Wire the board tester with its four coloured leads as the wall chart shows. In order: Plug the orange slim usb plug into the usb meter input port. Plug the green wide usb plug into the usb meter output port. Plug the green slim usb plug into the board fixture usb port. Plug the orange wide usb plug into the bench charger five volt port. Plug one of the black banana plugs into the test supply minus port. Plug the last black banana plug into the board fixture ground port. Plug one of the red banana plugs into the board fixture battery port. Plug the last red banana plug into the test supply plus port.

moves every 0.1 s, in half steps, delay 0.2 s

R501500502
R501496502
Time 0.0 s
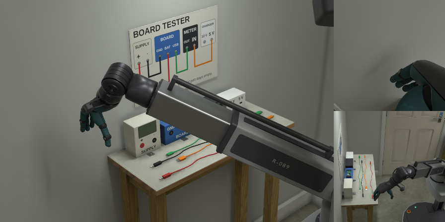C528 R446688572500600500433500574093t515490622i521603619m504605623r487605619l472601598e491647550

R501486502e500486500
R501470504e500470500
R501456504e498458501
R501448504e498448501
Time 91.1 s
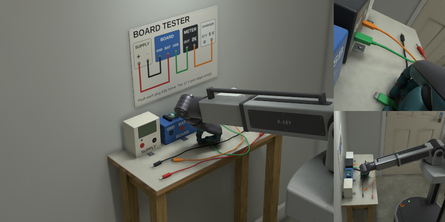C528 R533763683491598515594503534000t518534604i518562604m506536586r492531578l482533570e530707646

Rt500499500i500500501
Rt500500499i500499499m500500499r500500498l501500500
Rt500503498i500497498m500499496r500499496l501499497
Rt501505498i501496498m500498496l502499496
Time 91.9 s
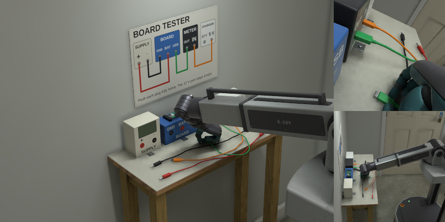C528 R533763682491598515594503534000t518536603i519559603m506534581r492530574l483531566e530707646

Ri501494497m500499496r500499496l501499496
Rm500499496r500499496l501500496
Rm500499496r500499496
R500502500m500499496r500499496
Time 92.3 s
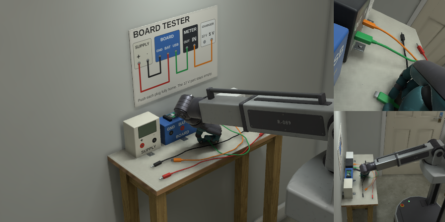C528 R533763682491598515594503534000t518536603i519559603m507533576r492529569l484530560e530707646

R500496500m500500496r500500496l500500498
R501488502
R499482504502498501500t500504498i501495498m500500497r500500497l500501499
R498484507503494503500t500502499i501496499m500500499r499501498l500501501
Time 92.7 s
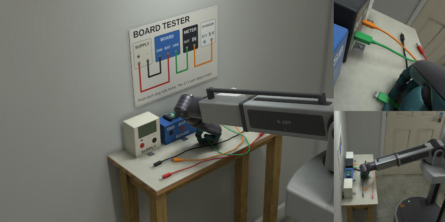C528 R533762682491598515594503534000t518536604i519559603m507532572r492528566l483530557e530706646

R492490510505488505500t500501499i501497499m500500502r499501499l500500503
R490496515510482508500m500501504r499501501l500500504
R486500518513478509500i500496498m500501504r500501502l501500504
R485502521513474511500m500501503
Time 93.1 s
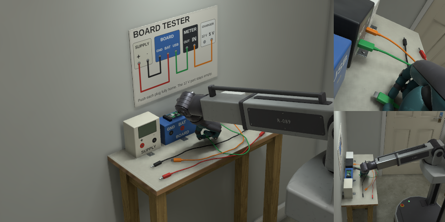C528 R531760684486597519591505541000t518536604i519559604m507532572r492529566l483531558e532704644

R485502521513474511500t500502498i500495497m500500501r500500499
R488502518513478511500t500503498m500500499r500500497l501500500
R492502515510484508500t500504498i501494497m500500497r500500496l500500499
R494502510506488507500i501494496m500500497l500500498
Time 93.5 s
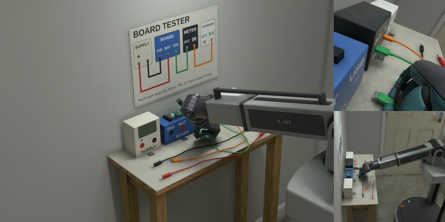C528 R528760689476594524582507557000t518536604i519559604m507533575r492530568l483531560e536706641

R495500505503494503500i501494497m500500497r500499496
R499500502t500502499i501497498m500500499r500500497l501500500
Rm500500502r499500500l501500502
Rm500500503r499500502l501500504
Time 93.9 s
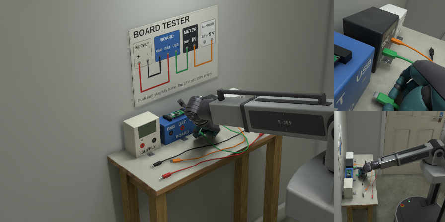C528 R526760690472593526579507562000t518536604i519559604m507533571r492529565l483531557e538706641

Rt500501499m500500504
R496502507505500503500m500500504r500500502l501500504
R492504515508502506500i500497499
R490504515508502506500r500500501l500501503
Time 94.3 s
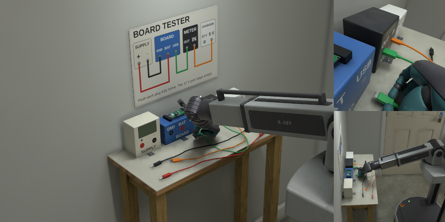C528 R526760690471592527579507562000t518536604i519559604m507533575r492529568l483531560e538707640

R491504513505502505500m500501502
R492504510503500503500
R494504510
R496502507
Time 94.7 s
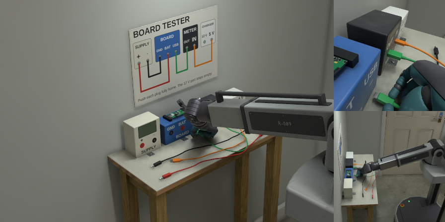C528 R524761693468590531579507561000t518536604i519560604m507533578r492529570l482531562e537709641

R496502507
R497504505
R497506505
R497506505
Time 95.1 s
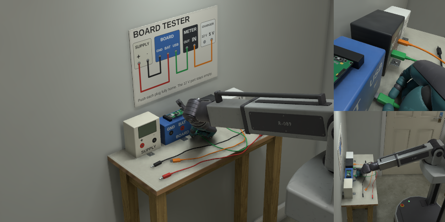C528 R523762694468590531579507561000t518536604i519560604m507534578r492529570l482531563e536709642

R497506505
R497506505
R497506505
R497504505
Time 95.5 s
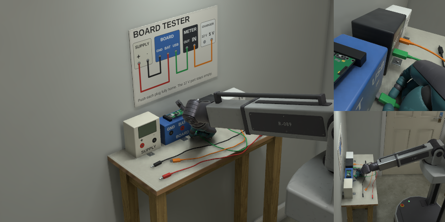C528 R523763694468590531579507561000t518536604i519560604m507534578r492529570l482531563e536710643

R497504505
Ri501496498l501500501
Rm500500499r500500498l501500500
R499504502m500499498
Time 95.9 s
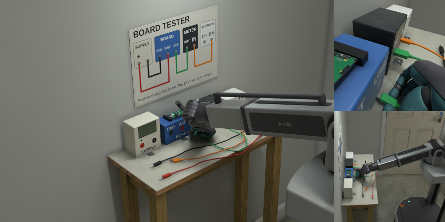C528 R523763695468590531579507561000t518536604i519559604m507534578r492529570l482531563e536710643

Rr500500497
Rl501500500
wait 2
R501502502t501506497i501493496r499500499
R500498500t502512494i502488493m500500499r499500498l501500500
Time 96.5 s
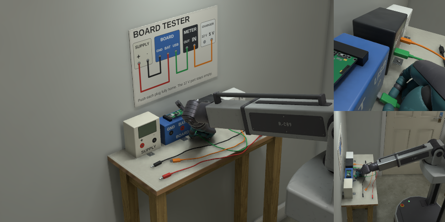C528 R523763695468590531579507561000t518536604i519559603m507533576r492529569l483531561e536711643

R502494499t502515491i503485490m500500497r500500497l501500498
R503492497t501510495i501490494m500499496r500500496l501500497
R509488494502500501500t501506497i499494497m500499496r500500496l501500497
R511480487505500505500m500500496r500500496
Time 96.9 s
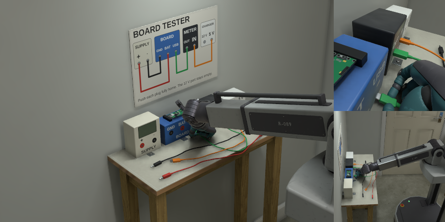C528 R523762694468590531579507561000t517536604i519557603m507533574r492529567l483531559e536710643

R512476484508500506500
R512476484508500506500
R510482489
hold
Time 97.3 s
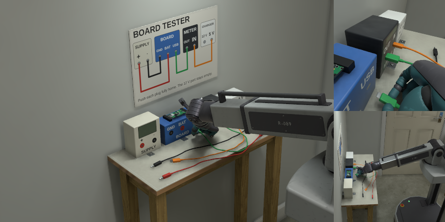C528 R525757691465587535579507561000t518536604i519558604m507533570r492529564l483531557e540707637

hold
R499502504501500502500
R496502509503498505500
R492502515506496507500
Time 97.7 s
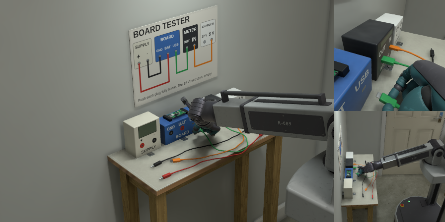C528 R526756691464586536578507562000t518536604i519558604m507533570r492529564l483531557e541706637

R491502519506496509500
R491504519506496509500
R493502514
R494502510503500503500
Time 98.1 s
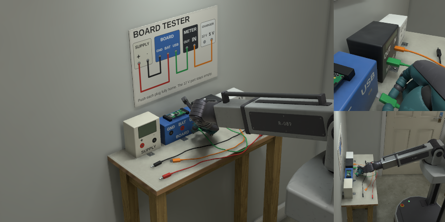C528 R524757694458582539576509564000t518536604i519558604m507533570r492529564l483531557e542708638

R496500507
R496500507
R495498505
R497496503
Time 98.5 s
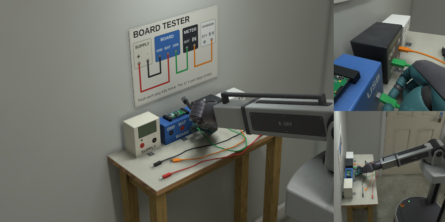C528 R522757696457581540576509564000t518536604i519558604m507533570r492529564l483531557e542708639

R496494501t502508495i502492495
R496494501t502510494i502490494
R496496501498498499500t502511493i503489493
R497496503495498495500t502513492i503488492
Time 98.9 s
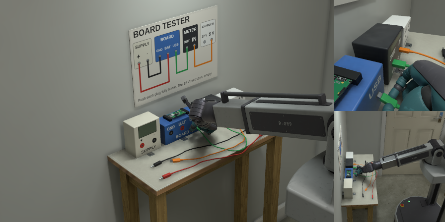C528 R522756695457581540576509564000t518536604i519558604m507533570r492529564l483531557e541708639

R497494505492500492500t501514491i503486491
R497494505487500491500t501515491i503486490
R497494505487500489500
R497496505484500488500t502514491
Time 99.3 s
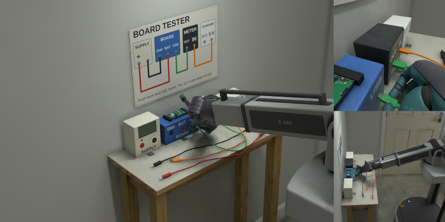C528 R522755695461585535576509564000t518537603i519558604m507533570r492529564l483531557e540705641

R497496505484500488500
R499496504487498489500
R499496502490498492500
R497498503492500494500
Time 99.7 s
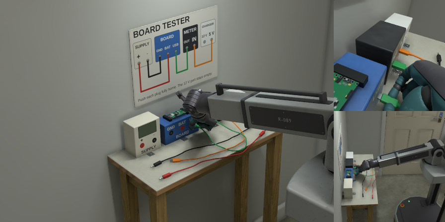C528 R523754695468591526577509563000t517537604i520558603m507533570r492529564l483531557e537702645

R497498503
R497498503498500499500
hold
hold
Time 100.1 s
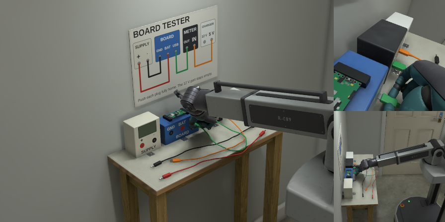C528 R523754695470593523578509562000t517537604i520558603m507533570r492529564l483531557e535701646

Rt504519487i504482487
R495500503t504520486i504481486
R493500506t504522485i504480485
R492500508
R490500509
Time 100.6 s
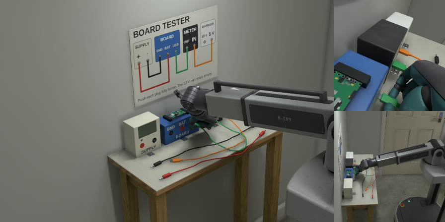C528 R522754695470593523578509562000t518537604i519558603m507533570r492529564l483531557e535701646

R489500511
R489500511
R489500511
hold
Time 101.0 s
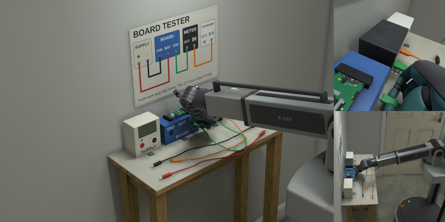C528 R522754696470593523578509562000t516537604i519558603m507533570r492529564l483531557e534701647

hold
R498502501t504517489i503485490
R503502497t501506497i501494497r500500499
R503500497t499500500i500501500r500500501l501500500
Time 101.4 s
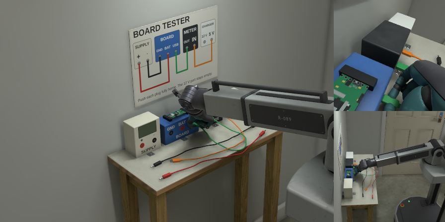C528 R521754696470593523578510562000t517537604i519557603m507533570r492529564l483531557e534701647

Rt499499500r499500500l499500500
Rr500500499l499500500
R502500499t499499500i500500499r500500499l501500500
R507500494t500497499i500502500l501500500
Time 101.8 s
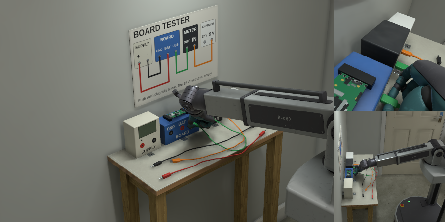C528 R521754696470593523577509563000t517535605i519560604m507533570r492529564l482531557e534701647

R511500489t499495500i499503500
R515500486
R513500488t500499499m500500505r500500503l500500504
R507500494t501501499m500500507r499500503l500500505
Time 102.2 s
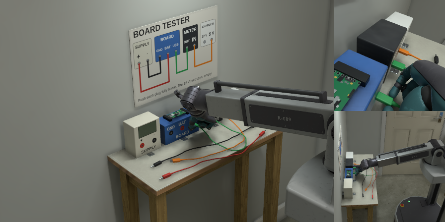C528 R523754693470593523577509563001t516531605i518563604m507533570r493529564l483531557e536701645

R502500499i500501501m499502512r499501509l500501510
Rl500501505
Rm500502505
Rt500501501i500498500m500503506r499502505l500501506
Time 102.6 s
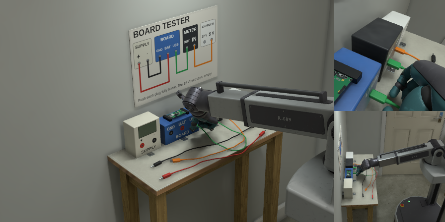C528 R524754692470593523577509563002t517532604i518564605m506534581r492530573l482531565e537701644

R500500500t500505500i500495499m500502505l500501506
hold
R498500501i501495499r500500501
Ri501495499
